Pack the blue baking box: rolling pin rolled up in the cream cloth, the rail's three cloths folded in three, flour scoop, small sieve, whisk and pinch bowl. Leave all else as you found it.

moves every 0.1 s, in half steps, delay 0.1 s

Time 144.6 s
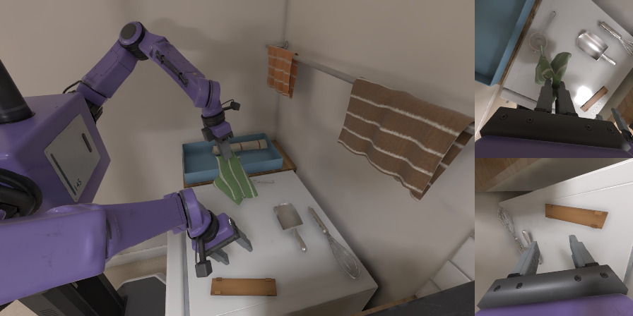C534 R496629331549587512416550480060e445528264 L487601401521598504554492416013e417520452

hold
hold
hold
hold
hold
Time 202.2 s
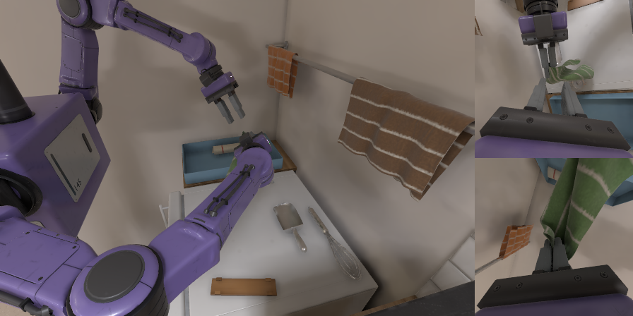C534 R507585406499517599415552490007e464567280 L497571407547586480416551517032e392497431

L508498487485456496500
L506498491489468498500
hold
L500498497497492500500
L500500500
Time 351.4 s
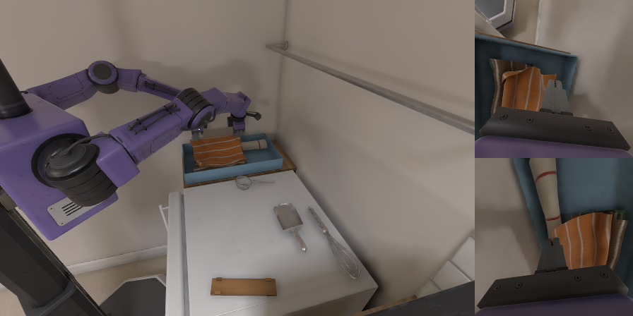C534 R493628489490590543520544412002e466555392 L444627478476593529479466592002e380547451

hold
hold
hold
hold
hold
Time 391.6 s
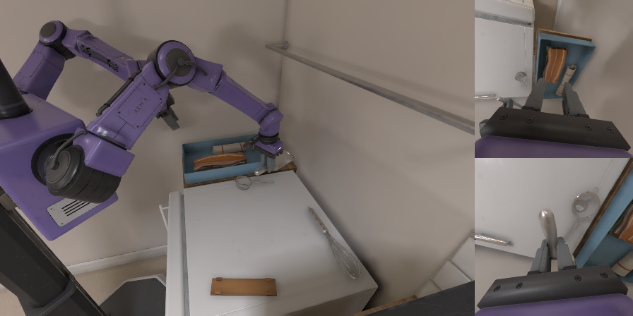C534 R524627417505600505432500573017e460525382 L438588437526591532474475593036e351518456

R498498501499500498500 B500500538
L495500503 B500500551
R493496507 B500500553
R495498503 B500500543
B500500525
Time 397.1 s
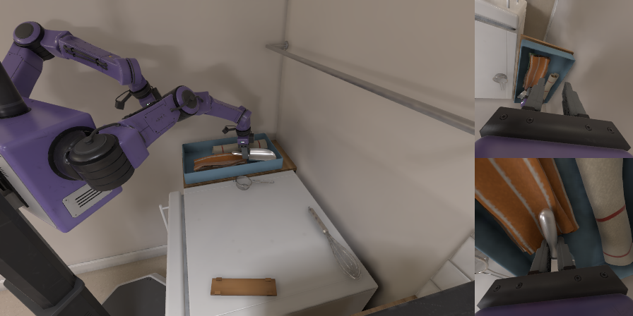C534 R505651474507600506512493599017e453559413 L423588449520591536458475587036e334518452

hold
R500502500
hold
hold
R500500500500502500510
R500500500500502500506
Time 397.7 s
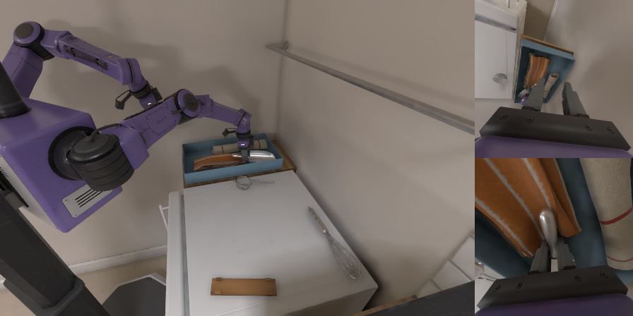C534 R505654474508600506512493599017e453561413 L423588449520591536458475587036e334518452

hold
hold
hold
hold
R500500500500500500506
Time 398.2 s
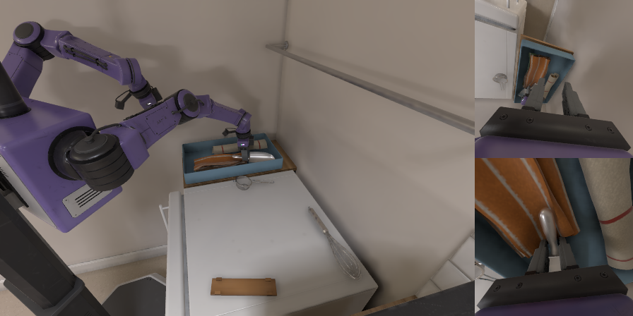C534 R505654474507600506513493599023e453562413 L423588449520591536458475587036e334518452

hold
hold
hold
R499494498
R496472498
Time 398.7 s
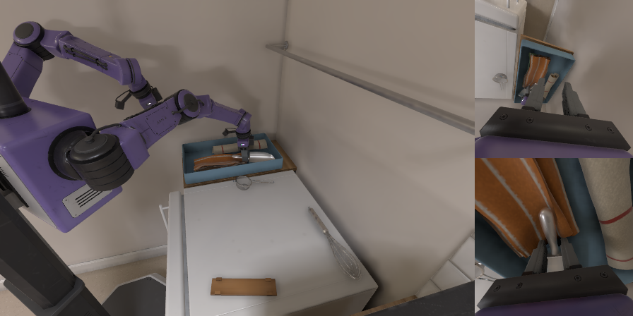C534 R505654474507600506513493599029e453562413 L423588449520591536458475587036e334518452

R496444498e479458505
R496426498e475446503
R497426495e480446499
R498448497
R499472498
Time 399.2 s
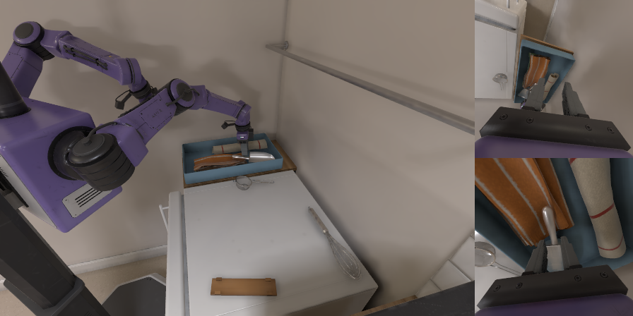C534 R504643474508600506513493599029e450554413 L423588449520591536458475587036e334517452

hold
hold
hold
hold
R502482486499494506500
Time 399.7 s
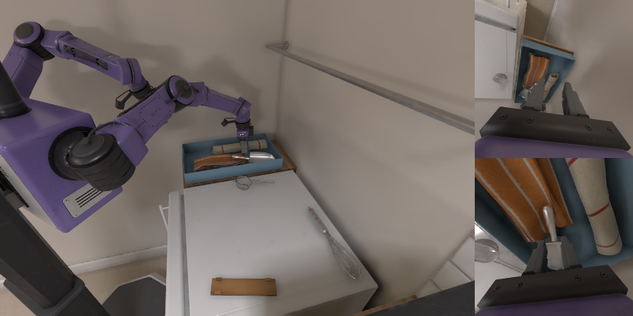C534 R504641474507600506513493599029e449552413 L423588449520591536458475587036e334518452

R509464471498488514503
R519452450497484520500
R524452434497482524500
R531460422497482524500
R532470416497482524500
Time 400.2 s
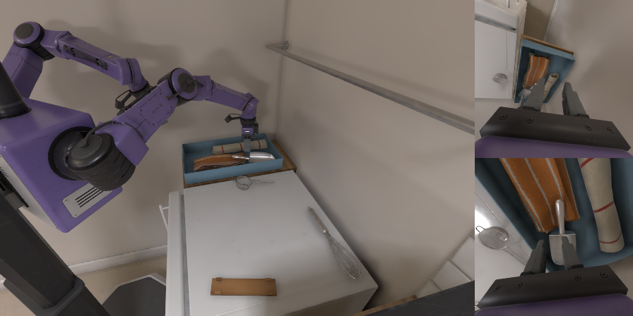C534 R507634466497600505505496600032e454546410 L423588449520591536458475587036e334518452

R530484418496484522500
R529496420496484522500
R527510424495484521500
R528518426495484521500
R527530424495484521500
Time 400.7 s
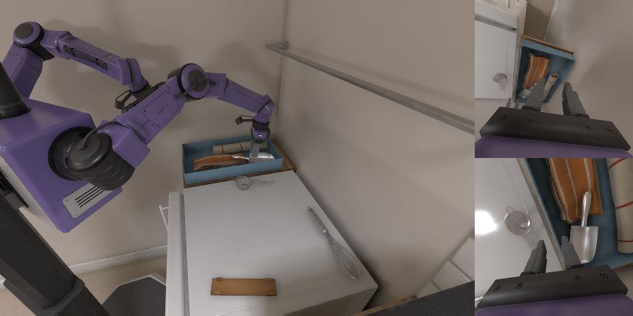C534 R513632450481598501494498600032e463541403 L423588449520591536458475587036e334518452

R529540423495484521503
R528554422494484519500
R528560426494486519500
R521546446495490513500
R512526469
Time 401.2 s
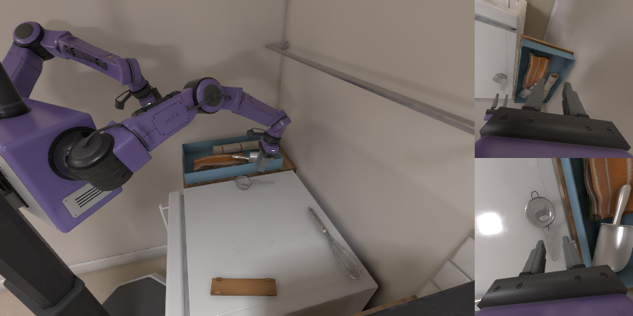C534 R519641435468595495484500599035e474548397 L423588449520591536458475587036e334518452

R504510488
hold
hold
hold
hold
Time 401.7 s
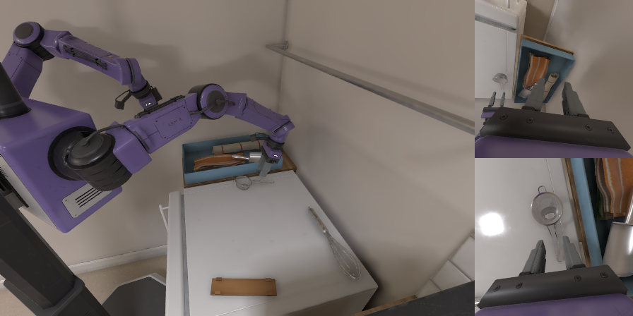C534 R520643432467594494482500598035e476551396 L423588449520591536458475587036e334518452

hold
R496516501500498500497
R492532499500496500500
R489546498500494500500
R488554496500494500500e496534512
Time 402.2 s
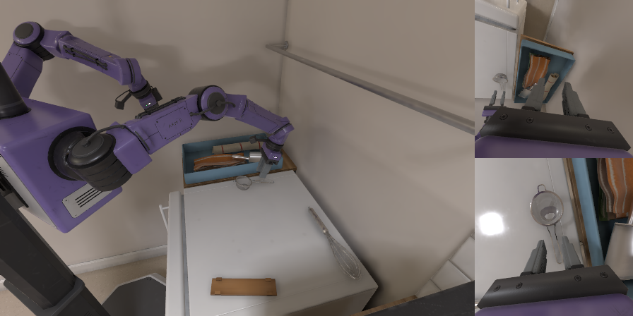C534 R519646432467594493481500598032e476553396 L423588449520591536458474587036e334518452

R485558496
R482558496
R486542498500500500497
R492524499500500500497
hold
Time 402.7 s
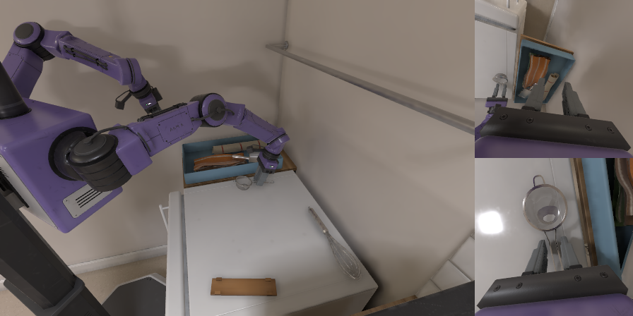C534 R516656432467594492479500598029e475559398 L423588449520591536458474587036e334518452

hold
hold
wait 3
R500500500500500500496
hold
R500500500500500500496
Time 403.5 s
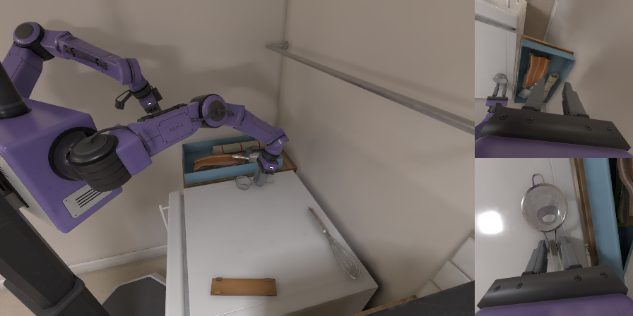C534 R516657432467594492479500598026e475559398 L423588449520591536458474587036e334518452

hold
R500500500500500500496
hold
R499500498500500500496
hold
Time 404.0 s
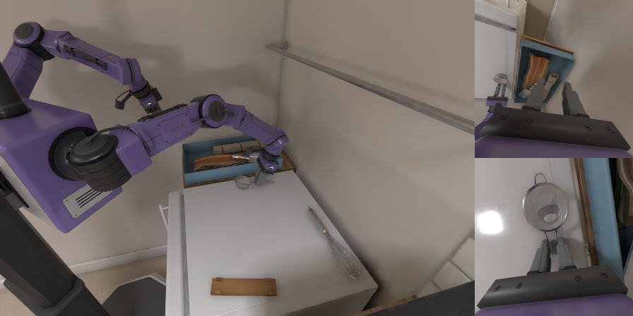C534 R516657432467594492479500598018e476559398 L423588449520591536458474587036e334518452

R500498500500500500496
R500498500
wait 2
R500492500
R500484500
R500470500
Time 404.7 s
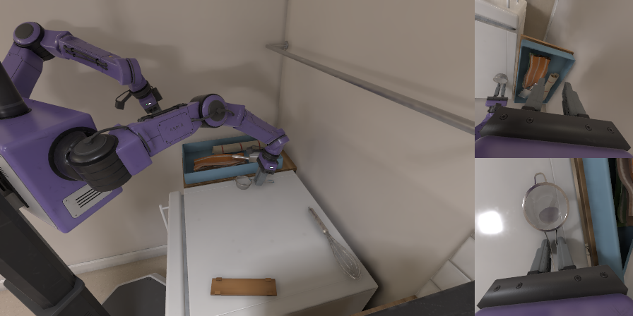C534 R516657432467594492479500598017e475559398 L423588449520591536458474587036e334518452

R500458500
R500446500
R499442498500498500500
R497438500502490499500
R497440500500480497500
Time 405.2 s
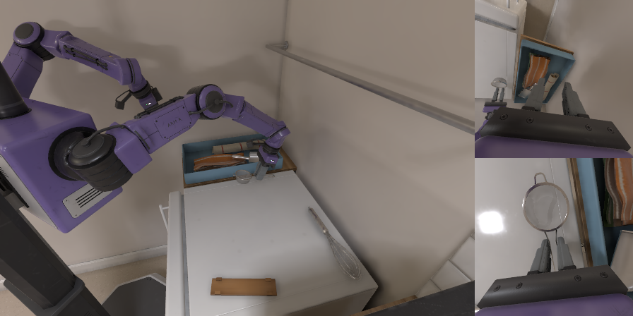C534 R516648432467594492478500598017e475552397 L423588449520591536458474587036e334518452

R497440500501472494500
R498442501501470494500
R497442502501468494500
R494446502502470496500e473460507
R494460502502476496500e480470507
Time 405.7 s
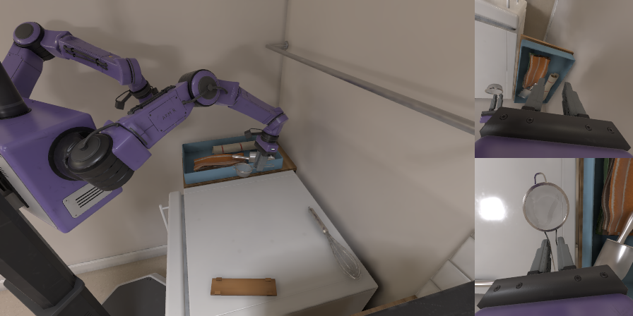C534 R516636432472595488460500592017e471543397 L423588449520591536458474587036e334518452

Re488482504
hold
hold
hold
hold
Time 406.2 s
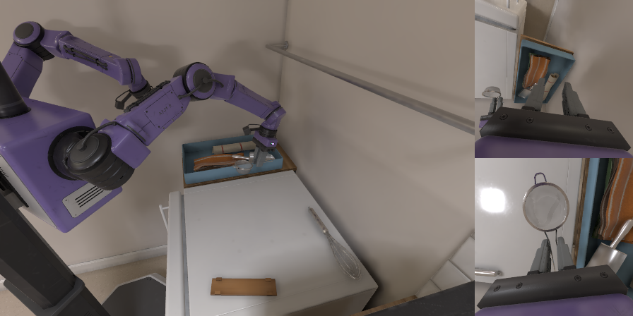C534 R515632432474596486453500588017e468539398 L423588449520591536458475587036e334518452

R497496510500486500500
R497494520500470497500
R497494527502456496500
R496494530502452496500
R496494530502450496500
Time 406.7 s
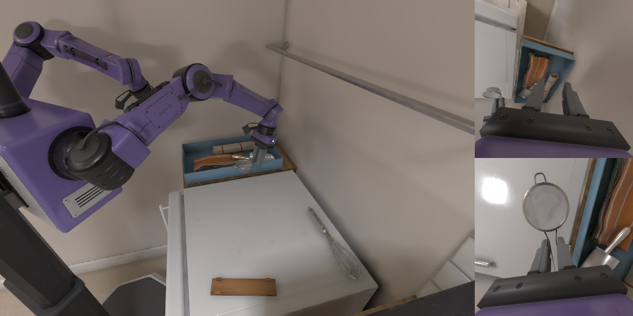C534 R515632435478596483440500580017e468540399 L423588449520591536458474587036e334518452

R496494530502450496500
R496496530501450494500
R498496531501450494500
R496498532502450496500
R496498532502450496500
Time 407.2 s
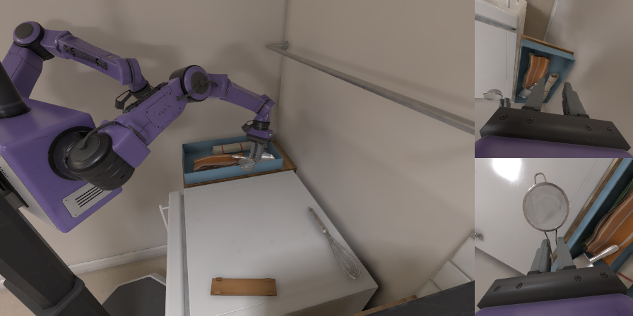C534 R514631441488597478416502555017e465541402 L423588449520591536458474587036e334518452

R498498531504450495500
R498498531504450495500
R498500531504448495500e482504515
R496500532502448496500e480506514
R497502534503448498500e480508514
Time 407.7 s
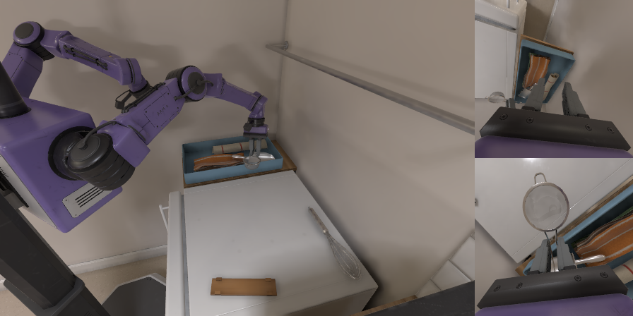C534 R514631447499597478403504522017e462542404 L423588449520591536458474587036e334518452

R498502536503450498500e484506509
R498504536505450497500
R498504536505448497500
R498504536505448497500
R498504536503448498500
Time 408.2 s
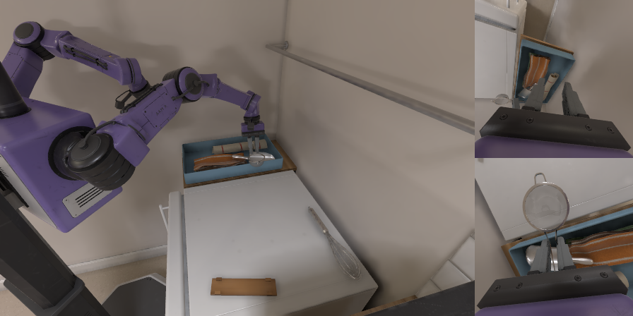C534 R513631454508598481401505487017e459544406 L423588449520591536458474587036e334518452

R500506534503448498500
R499506533503448498500
R500508532505450497500
R501508529505450497500
R500506527503452498500
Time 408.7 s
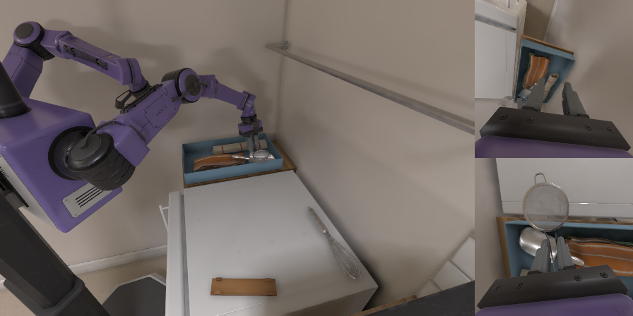C534 R513633461515598488412508453017e458544407 L423588449520591536458475587036e334518452

R498506526504452499500
R500508524504454499500
R499510523506454501500
R499510523503456500500
R499510523503456500500
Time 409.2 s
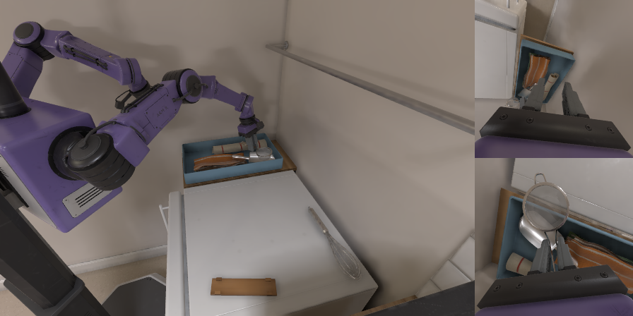C534 R513634466518598496432510428017e458544407 L423588449520591536458475587036e334518452

R501510522503456500500
R501512522506456501500
R499514520506456501500
R501514519506454501500
R500514517504454502500
